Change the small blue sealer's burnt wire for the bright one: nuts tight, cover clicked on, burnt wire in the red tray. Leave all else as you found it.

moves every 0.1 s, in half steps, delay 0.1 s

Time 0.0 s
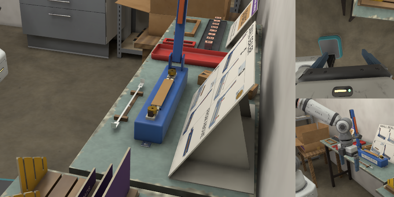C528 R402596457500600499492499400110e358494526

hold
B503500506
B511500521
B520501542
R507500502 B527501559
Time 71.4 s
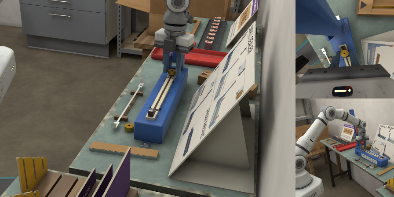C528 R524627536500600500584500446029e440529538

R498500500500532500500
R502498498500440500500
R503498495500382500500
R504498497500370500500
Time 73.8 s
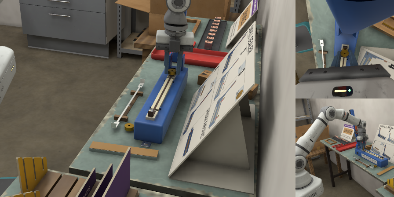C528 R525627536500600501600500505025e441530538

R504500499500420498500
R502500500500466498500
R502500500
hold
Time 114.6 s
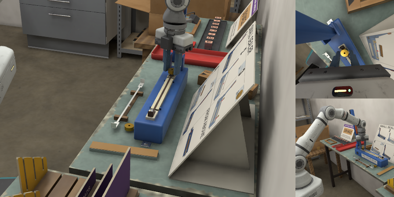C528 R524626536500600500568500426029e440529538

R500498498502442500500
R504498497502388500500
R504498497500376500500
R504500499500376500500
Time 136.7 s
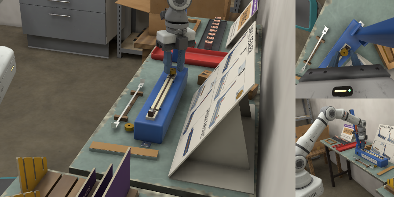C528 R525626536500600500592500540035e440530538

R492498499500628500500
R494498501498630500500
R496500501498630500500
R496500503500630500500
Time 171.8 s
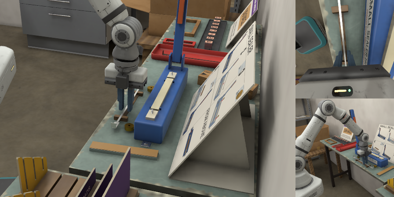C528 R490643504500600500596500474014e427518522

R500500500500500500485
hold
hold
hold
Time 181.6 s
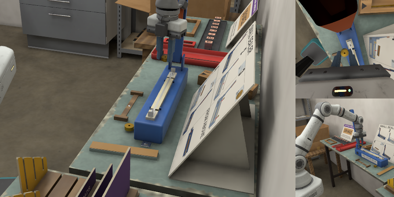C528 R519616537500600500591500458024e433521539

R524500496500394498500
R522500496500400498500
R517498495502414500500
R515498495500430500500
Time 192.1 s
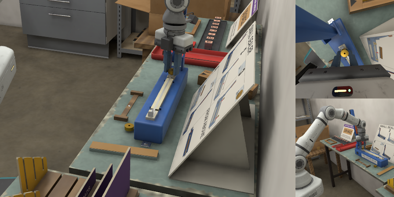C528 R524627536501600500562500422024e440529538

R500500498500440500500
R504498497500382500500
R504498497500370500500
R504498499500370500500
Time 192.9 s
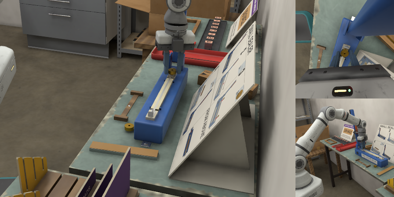C528 R525627536500600500593500537029e441530538

R498500498500560500500
R495500497500618500500
R494498499498630500500
R494498501498630500500
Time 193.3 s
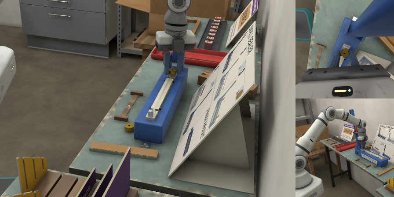C528 R525627536500600500600500499029e440529538

R494500503498630500500
R494500503500630500500
R495500505500614502505
R498500502500532502500
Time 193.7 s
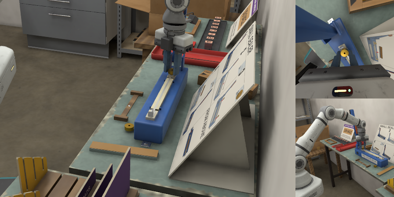C528 R524627536500600500570500429025e440529538

R500500498500440500500
R503500495502382498500
R503500495502370500500
R506498499500368500500
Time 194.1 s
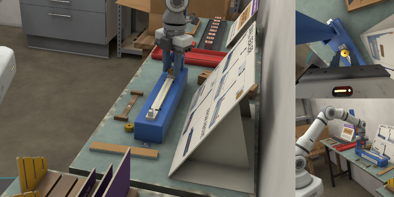C528 R524627536500600500581500442030e440529538

R506500499500370500500
R504498501502370498500
R504500501502378498500
R504500501500418500500
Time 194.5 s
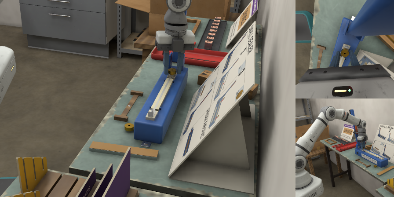C528 R525627536500600500596500527030e440530538

R502500502
R500500500500494500500
hold
hold
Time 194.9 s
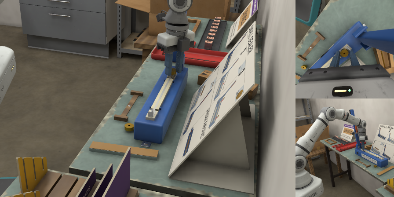C528 R525627536500600500580500560030e441530538

R498500498500550500490
R496500499500600500500
R494498499498628500500
R494498501498630500500
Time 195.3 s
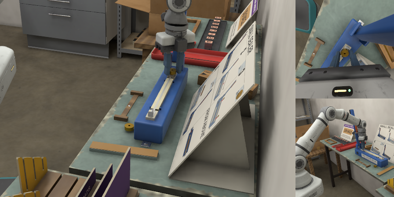C528 R525627536500600500598500521025e440529538

R492498501498630502500
R492498501500630500500
R492498503500630500500
R492498503500614502510
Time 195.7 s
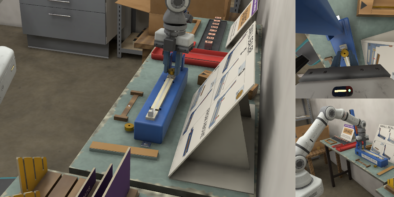C528 R524627536500600500584500446024e440529538

R496498501500532502505
R500498498500440500500
R504500497500384500500
R504500497500370500500
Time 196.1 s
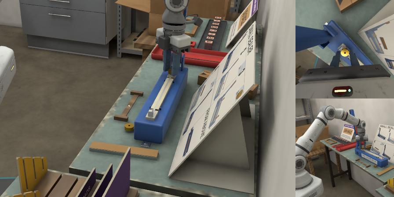C528 R523627536500600500567500425029e439529538

R506500499502368500500
R506500499502368500500
R504500499500370500500
R504500501500386500490
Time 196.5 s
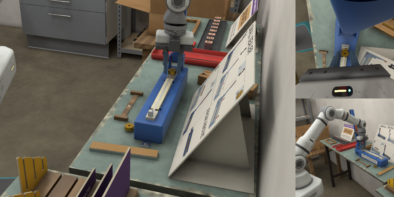C528 R525627536500600500599500517029e440530538

R500498502500470500500
R498500500500562500500
R494500499500618500500
R494500499500630500500
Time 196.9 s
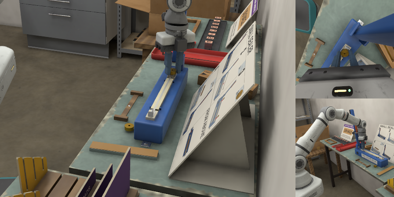C528 R525627536500600500598500521025e440530538

R492500499498630500500
R492500501498630500500
R492500503498630502500
R492500503500614502510
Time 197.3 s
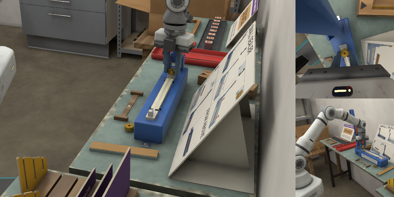C528 R524627536501600500578499437025e440529538

R496500501500532502505
R498500498500440500500
R504498497500382500500
R504498497502370500500
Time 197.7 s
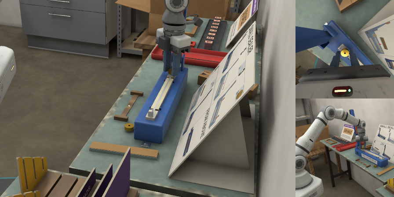C528 R524627536500600500574500433030e440529538

R504498497502370500500
R504500497500370500500
R504500501500368500500
R505500503500386500490
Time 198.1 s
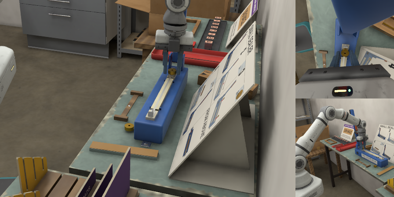C528 R524627536500600500599500516030e440530538

R502500502500470500500
R498500498500562500500
R496500499500616500500
R494500499500630500500
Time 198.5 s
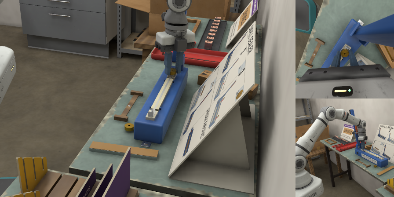C528 R525627536500600500595500531025e441530538

R492500499498632500500
R492500501498630500500
R492500501498630502500
R492500503500614502510
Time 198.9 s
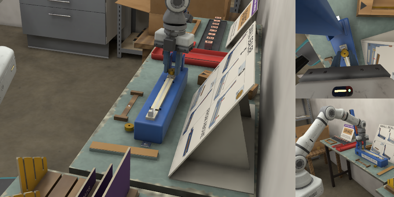C528 R524627536501600500584499446025e440529538

R494500501500532502505
R498500498500440502500
R499500496500382500500
R504498497502370500500
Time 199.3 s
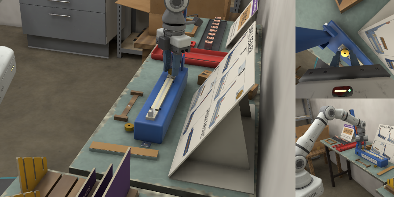C528 R524627536500600500574500433030e440529538

R504498497502368500500
R506498499500370500500
R506500501500370500500
R505500503500378500500
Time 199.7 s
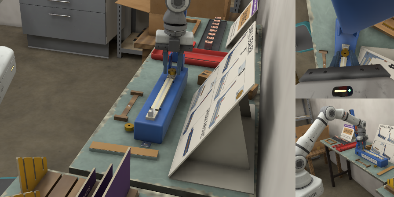C528 R524627536500600500600500505030e440529538

R502500502502418500500
hold
R500500498500494498500
R500500500
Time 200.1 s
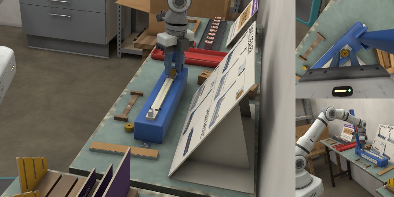C528 R525627536500600500580500559030e441530538

R500500502500500500500
R500500500500528500490
R498500498500574500500
R496498499500612500500
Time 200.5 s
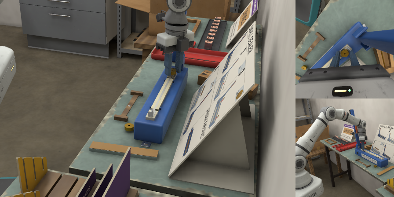C528 R525627536500600500583500555030e441530538

R494498499500628502500
R494498501500630502500
R494498501498632502500
R492498503498632500500
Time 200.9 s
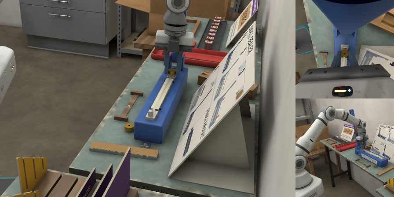C528 R524627536500600500597500477025e440529538

R494498503498630500500
R494498503500576500510
R498498500500482502505
R500498498502404502500
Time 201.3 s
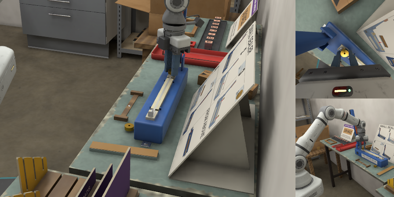C528 R524627536501600500552499415025e440529538

R502498498502372500500
R504500497502370500500
R506500499500370500500
R506500499500370500500
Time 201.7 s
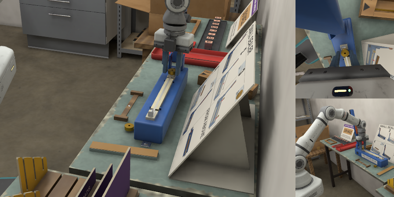C528 R524627536500600500598500483030e440530538

R506500501500368498500
R502500502502422498490
R498500500500518500500
R496498499500596500500
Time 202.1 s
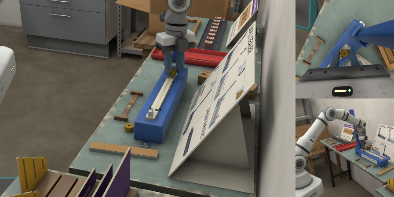C528 R525627536500600500587500549030e441530538

R494498499498626500500
R494498499500630500500
R494498501500632500500
R492498501500632502500
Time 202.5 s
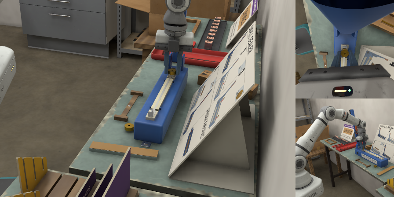C528 R524627536500600500594500466024e440529538

R492498503498630502500
R494498503498576502510
R496498501500482502505
R500498498500404500500
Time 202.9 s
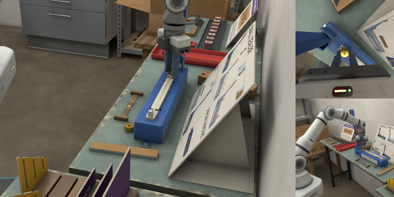C528 R524627536500600500552500415024e440529538

R501498496502372500500
R506500497500370500500
R506500499500370500500
R504500501500370500500
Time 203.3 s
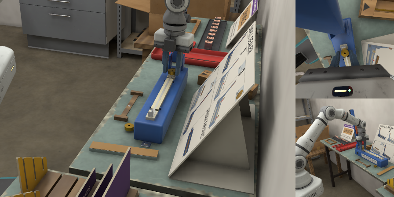C528 R524627536500600500596500472029e440529538

R504500501502370500500
R502500500500422500490
R500500500500518500500
R496498499500596500500
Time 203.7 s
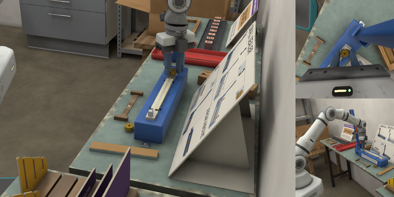C528 R525627536500600500587500549029e441530538

R494500499500626500500
R494500499498630500500
R494500501498630500500
R492500501498632500500
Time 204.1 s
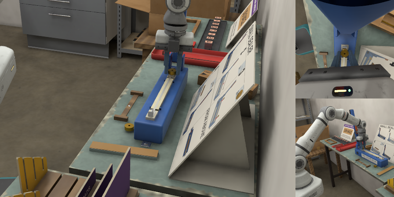C528 R524627536500600500597500477025e440529538

R492500503500630502500
R494500503500576502510
R496498499500482502505
R500500498500406500500
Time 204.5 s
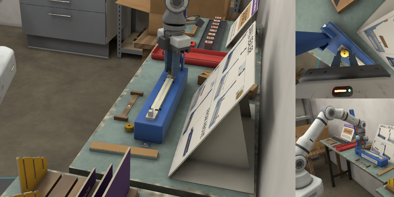C528 R524627536500600500552500415025e440529538

R502498498502374500500
R506500497502368500500
R506498497500368500500
R504500499500370500500
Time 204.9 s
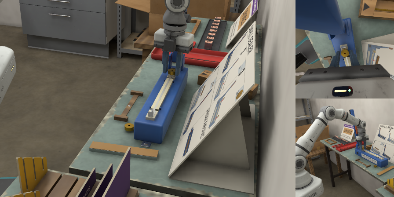C528 R524627536500600501596500472030e440529538

R505500503500370500500
R505500503500396500500
R502500502500442498500
hold
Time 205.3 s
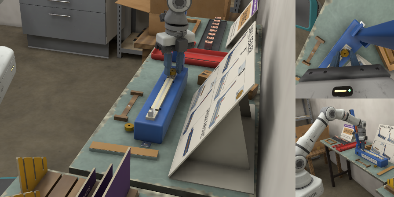C528 R525627536500600500585501553030e441530538

hold
hold
R500498498500550502490
R497498496500600502500
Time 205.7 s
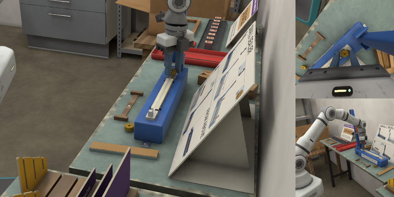C528 R525627536500600500580500560030e441530538

R495500497500630500500
R494500499498630500500
R494500501498630500500
R494500501498630500500
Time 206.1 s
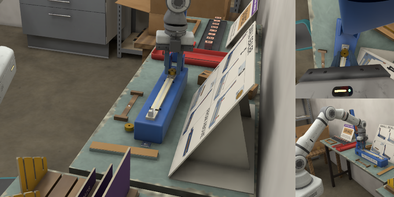C528 R525627536500600500599500488025e440530538

R494500503500632500500
R494500503500614500510
R496500501500532502505
R500500498500438502500
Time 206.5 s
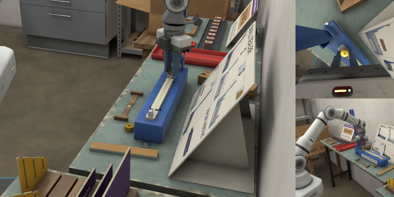C528 R524627536501600500555500417025e440529538

R504500497500382500500
R504500497502370500500
R504500499502370500500
R506498499502370500500
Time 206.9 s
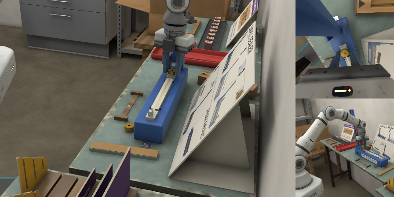C528 R524627536500600500596501472030e440530538

R506498501500370498500
R504500501500386498490
R500500500500468500500
R498500498500560500500
